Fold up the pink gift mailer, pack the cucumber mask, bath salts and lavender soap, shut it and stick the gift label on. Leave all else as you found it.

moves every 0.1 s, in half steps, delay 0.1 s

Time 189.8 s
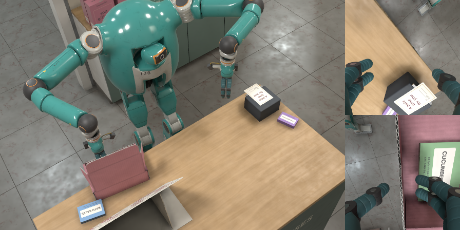C550 R399845482501600500541499409040t500471645i512528646m488528646e338785527 L534821552500600499515501599092t500556645i512446647m488446647e567769619

hold
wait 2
Rt500504500i500496500m500496500
hold
Rt500504500i500496500m500496500
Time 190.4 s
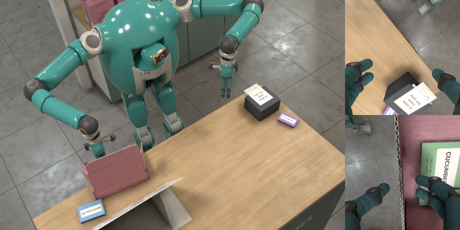C550 R399848482501600500541499409039t500472645i512527646m488527646e338786527 L534821552500600499515501599092t500556645i512446647m488446647e567769619

Rt500504500i500496500m500496500
R498500500t500504500i500496500m500496500
Rt500504500i500496500m500496500
Rt500504500i500496500m500496500
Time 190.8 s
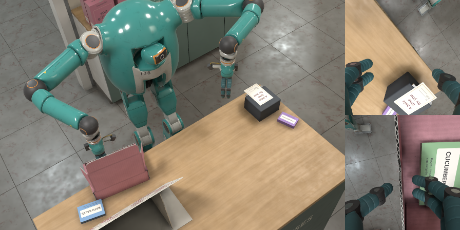C550 R399848482501600499541499409028t500477645i512522646m488522646e338786527 L534821552500600499515501599092t500556645i512446647m488446647e567769619

Rt500504500i500496500m500496500
Rt500504500i500496500m500496500
Rt500504500i500496500m500496500
Rt500504500i500496500m500496500
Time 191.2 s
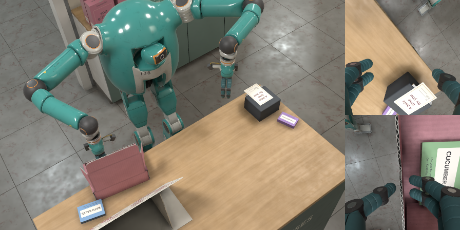C550 R399848482501600500541499409020t500481645i512518646m488518646e338786527 L534821552500600499515501599092t500556645i512446647m488446647e567769619

Rt500504500i500496500m500496500
Rt500504500i500496500m500496500
Rt500504500i500496500m500496500
Rt500504500i500496500m500496500
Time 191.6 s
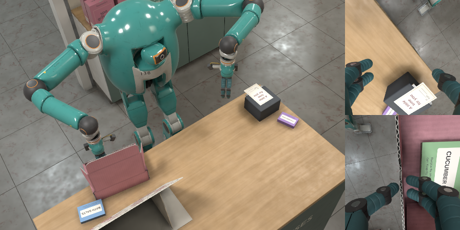C550 R399848482501600500541499409009t500487645i512513646m488513646e338786527 L534821552500600499515501599092t500556645i512446647m488446647e567769619

Rt500504500i500496500m500496500
Rt500504500i500496500m500496500
Rt500499500i500496500m500496500
Rt500498500i500501500m500495500
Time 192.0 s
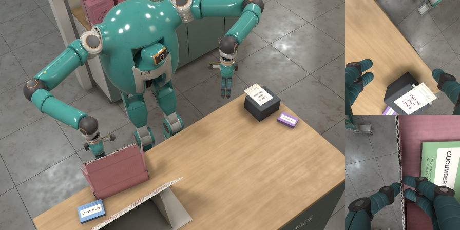C550 R399848482501600500541499409001t500491645i512509647m488509647e338786527 L534821552500600499515501599092t500556645i512446647m488446647e567769619

Rt500508497i500495498m500495498
Rt500518492i500488495m500490495
Rt500524487i500483491m500485491
Rt500521488i500484492
Rt500521488i500483492m500484492
hold
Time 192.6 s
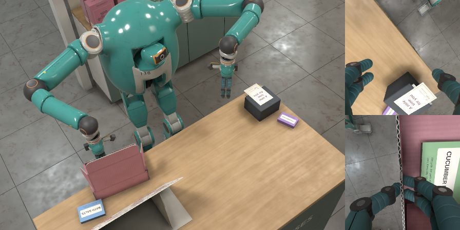C550 R399848482501600499541499409000t500493645i512507646m488507646e338786527 L534821552500600499515501599092t500556645i512446647m488446647e567769619

R500500502
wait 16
R508498500e507494496
R524498504
R541498506
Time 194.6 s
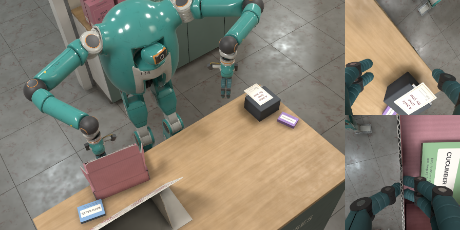C550 R400848483501600499541499409000t500493645i512507646m488507646e338786527 L534821552500600499515501599092t500556645i512446647m488446647e567769619

R552502510
R563498511
R568498516
R575500520500498500500
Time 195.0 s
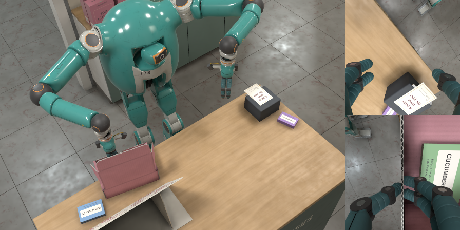C550 R412848485501600500541499409000t500493645i512507646m488506646e345788523 L534821552500600499515501599092t500556645i512446647m488446647e567769619

R579500526
R584500530
R587500534500498500500
R592500537i500482491
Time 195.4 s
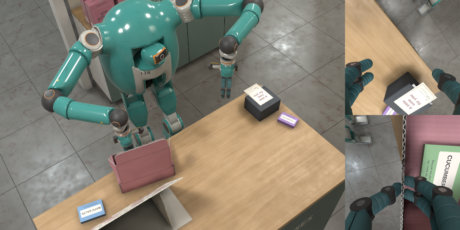C550 R430848491501600500542499409000t500493645i512507646m488506646e356792517 L534821552500600499515501599092t500556645i512446647m488446647e567769619

R592500537500498500500e575506479
R591500541
R591500543500498500500
R591498541
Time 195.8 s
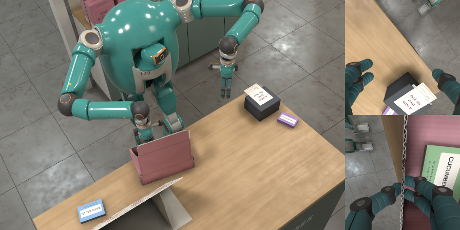C550 R447848498501600500542499409000t500493645i512508646m488506646e373794513 L534821552500600499515501599092t500556645i512446647m488446647e567769619

R589498542500498500500
R584500541500496500500
R578500540
R573500537
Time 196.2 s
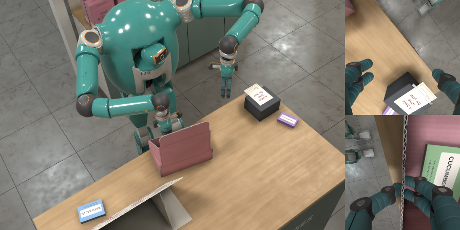C550 R468848509500600500544499410000t500493645i512508646m488506646e391796512 L534821552500600499515501599092t500556645i512446647m488446647e567769619

R567500535
R560500532500498500500
R552500528
R545498524
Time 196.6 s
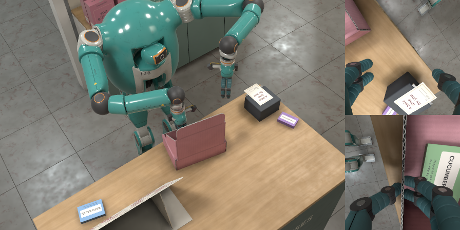C550 R483848516500600500545500411000t500493645i512507646m488506646e406797515 L534821552500600499515501599092t500556645i512446647m488446647e567769619

R538500519e536492512
R526500512
R512500505500498498500
hold
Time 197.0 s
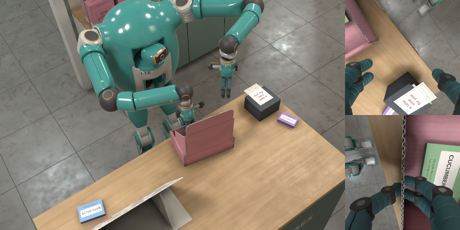C550 R490848520500600499545499411000t500493645i512507646m488506646e414796517 L534821552500600499515501599092t500556645i512446647m488446647e567769619

Rt500520489i500481490
hold
Rt500511495i500490496m500492497
R500498500500500502500t500501500i500500501m500499500
R500496500t500499500i500502500m500501500
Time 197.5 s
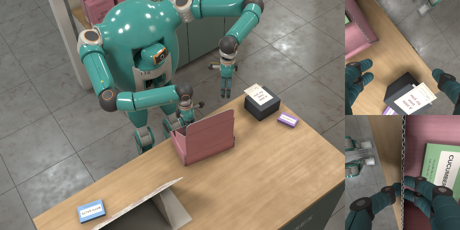C550 R490848520501600499545499411000t500492645i512507646m488506646e414796517 L534821552500600499515501599092t500556645i512446647m488446647e567769619

R500496500t500498499i500503499m500502499
Rt500497499i500503499m500503499
Rt500492500i500508500m500509500
Rt500483500i500515500m500517500
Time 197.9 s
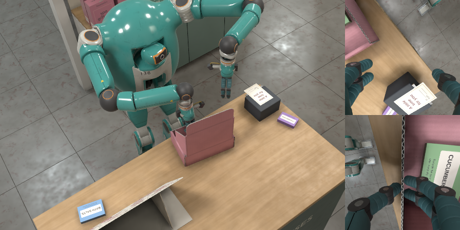C550 R490847520500600500545500411003t500489645i512510646m488509646e414796517 L534821552500600499515501599092t500556645i512446647m488446647e567769619

Rt500477501i500522501m500522501
Rt500474500i500524500m500527500
Rt500473500i500527500m500528500
R500488500t500475500i500527500m500527500
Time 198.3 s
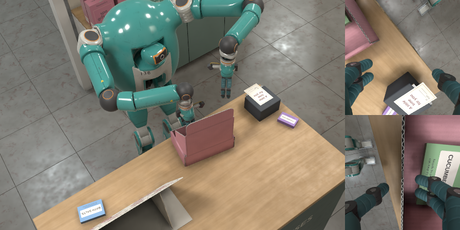C550 R490847520500600500545500411048t500466646i512531647m488531647e414796517 L534821552500600499515501599092t500556645i512446647m488446647e567769619

R500468500
R500452500
R498450500
R481458499500504500500
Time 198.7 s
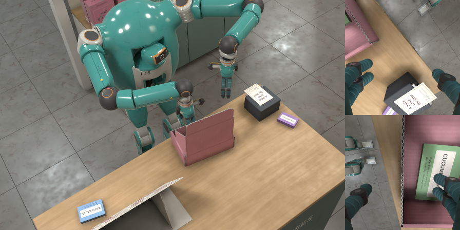C550 R490843520500600500545499411096t500443646i512556647m488556647e415793517 L534821552500600499515501599092t500556645i512446647m488446647e567769619

R453470495500512500500
R432482492500518500500
R421490491500520500500
R436494493500516500500
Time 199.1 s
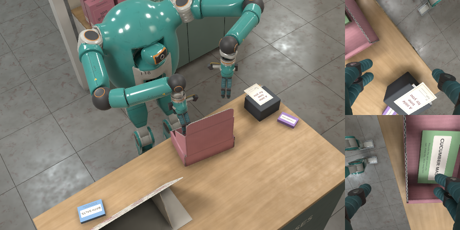C550 R481834519501600499538499408099t500441646i512558647m488558647e407790514 L534821552500600499515501599092t500556645i512446647m488446647e567769619

R472498497
R496500499
hold
hold
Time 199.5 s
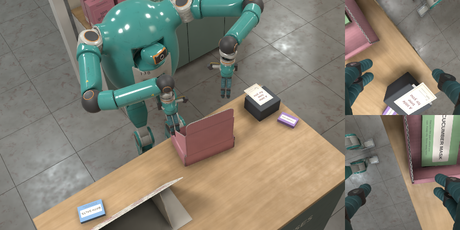C550 R472833518501600499532499405099t500441646i512558647m488558647e398791512 L534821552500600499515501599092t500556645i512446647m488446647e567769619

B504501503
B516505512
B531509522
B540512527
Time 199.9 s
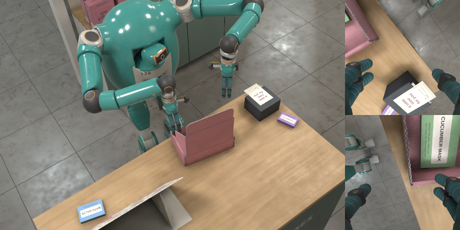C550 R475833517501600499533498406099t500441646i512558647m488558647e402791510 L536820552500600499514501599092t500556645i512446647m488446647e569769619

B538512526
B526508518
hold
hold
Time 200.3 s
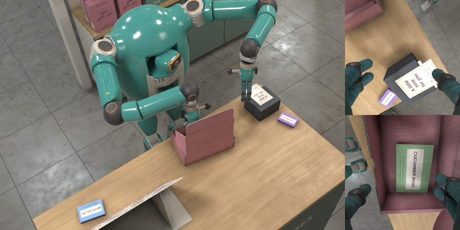C550 R496834507500600500540500408099t500441646i512558647m488558647e422791496 L555822547499600500507500600092t500556645i512446647m488446647e580769618

hold
hold
hold
hold
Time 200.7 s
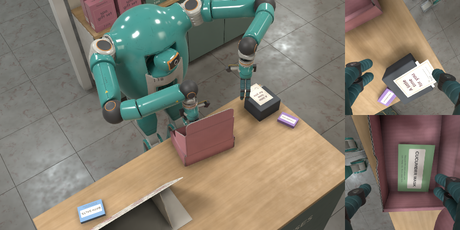C550 R494833509501600499540499408099t500441646i512558647m488558647e421791497 L552820548500600499507501600092t500556645i512446647m488446647e580769618

hold
hold
hold
hold
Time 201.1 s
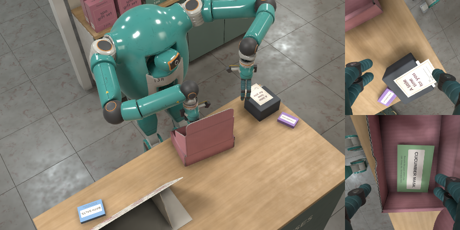C550 R495833508501600499540499408099t500441646i512558647m488558647e422790497 L553821548500600499507501600092t500556645i512446647m488446647e580769618

R500512475500504500500
R497526455500506500500
R497544464500506500500
R500556484
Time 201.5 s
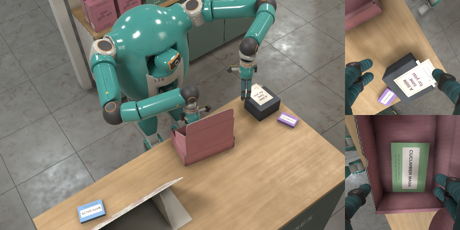C550 R495835505501600499538499408099t500441646i512558647m488558647e421792496 L553821548500600499507501600092t500556645i512446647m488446647e580769618

R501560496
R502558500
R502550500i500500499
R500540498
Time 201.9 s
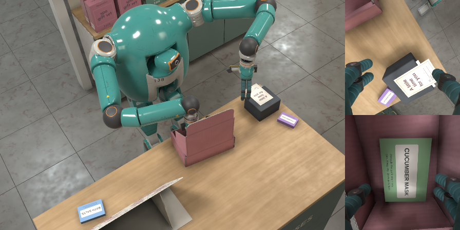C550 R495849501501600499536499407099t500441646i512558647m488558647e420798497 L553821548500600499507501600092t500556645i512446647m488446647e580769618

R500530498
R500526500i500501500
hold
R500506500i500502500 L500500500
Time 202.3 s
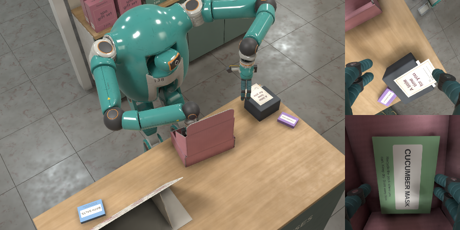C550 R495856501501600499536499407099t500441646i512557646m488558647e420802498 L553821548500600499507501600092t500556645i512446647m488446647e580769618

hold
Rt500499500
hold
Rt500504500i500496500m500496500
Rt500505500i500495500
R500502502i500495500m500496500
Rt500503500i500495500m500495500
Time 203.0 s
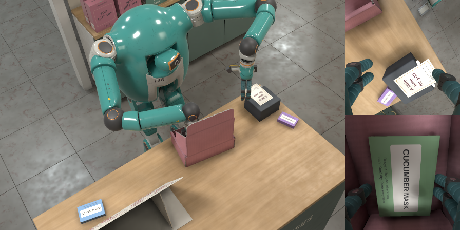C550 R495856501501600499536499407096t500443646i512556647m488556647e419803498 L553821548500600499507501600092t500556645i512446647m488446647e580769618

Ri500495500
Rt500502500i500500501m500495500
Rt500498500i500501500m500495500
Rt500499500i500498500m500499500
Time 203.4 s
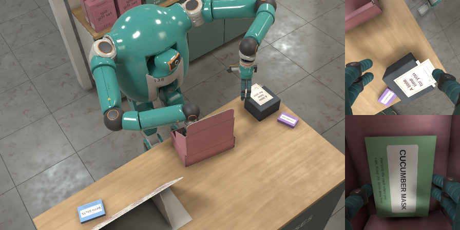C550 R495857501501600499536499407088t500446646i512552647m488551647e420803498 L553821548500600499507501600092t500556645i512446647m488446647e580769618

Rt500505500i500495500m500497500
Rt500510500i500492500m500495500
Rt500512500i500492500m500494500
R509496504500498500500m500493500
R520492507500494500500t500511500i500490500m500491500
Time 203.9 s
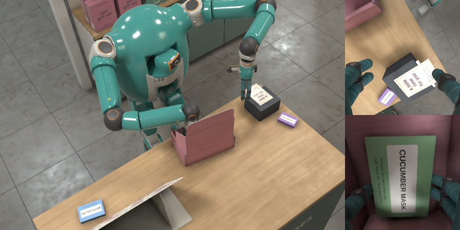C550 R495857501501600499536499407086t500447645i512550647m488550647e420803498 L553821548500600499507501600092t500556645i512446647m488446647e580769618

R530492511500494500500
R532498513500496500500
R528504512
R521504509500498500500
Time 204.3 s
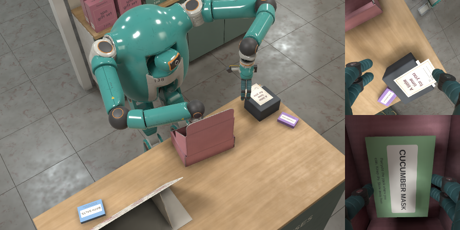C550 R500856503501600499539499408084t500448645i512550647m488549647e425802499 L553821548500600499507501600092t500556645i512446647m488446647e580769618

R512502505
hold
hold
hold
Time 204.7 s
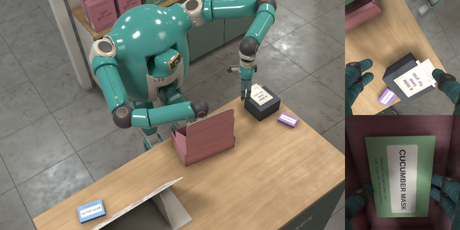C550 R504856505501600499541499409084t500448645i512549647m488549647e428802500 L553821548500600499507501600092t500556645i512446647m488446647e580769618

Rt500506500i500495500m500496500
R499500502t500499500i500500501m500500501
Rt500498500i500502500m500502500
R500498500t500498500i500503500m500503500
Rt500497500i500504500m500504500
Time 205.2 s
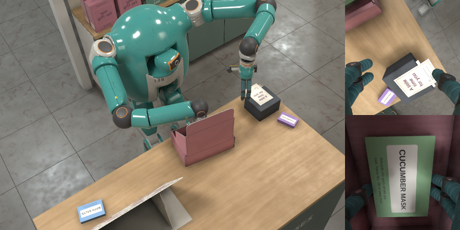C550 R503856505501600499541499409088t500446645i512551647m488550647e428803500 L553821548500600499507501600092t500556645i512446647m488446647e580769618

Rt500497500
Rt500498500m500503500
R500498500
R500484502t500501500
R500466502
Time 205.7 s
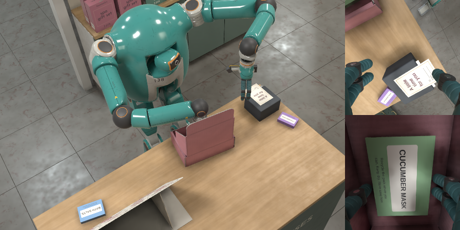C550 R503856505501600499541499409094t500443645i512554647m488554647e428802500 L553821548500600499507501600092t500556645i512446647m488446647e580769618

R498448500e500468494
R498436500e500460494
R500428500
R499428502
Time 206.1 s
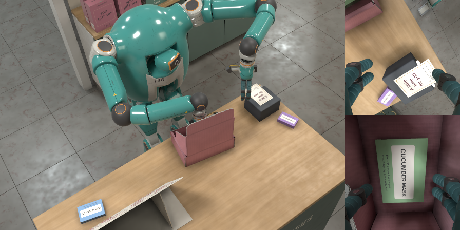C550 R503846505501600499541499409094t500444645i512555647m488555647e428796499 L553821548500600499507501600092t500556645i512446647m488446647e580769618

R489432513e495458495
R479442524e483450492
R482468517e486464493
R493490506
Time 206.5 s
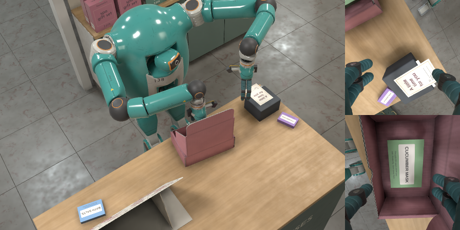C550 R501831508501600499541499409094t500444645i512555647m488555647e427787498 L553821548500600499507501600092t500556645i512446647m488446647e580769618

hold
hold
R459494535500478500500t500496501i500505500m500505500
R417488562500454500500t500490501i500513500m500513500e434484484
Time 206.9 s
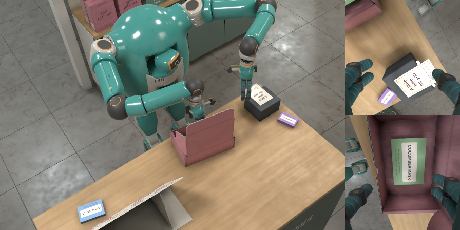C550 R500830509501600499541499409094t500444645i512555647m488555647e426785498 L553821548500600499507501600092t500556645i512446647m488446647e580769618

R390486548500444500500t500485501i500514501m500514501e407470482
R383490519500444500500i500510500e393478486
R380496489502446501500i500508499m500508499
R380498466502448501500t500495499
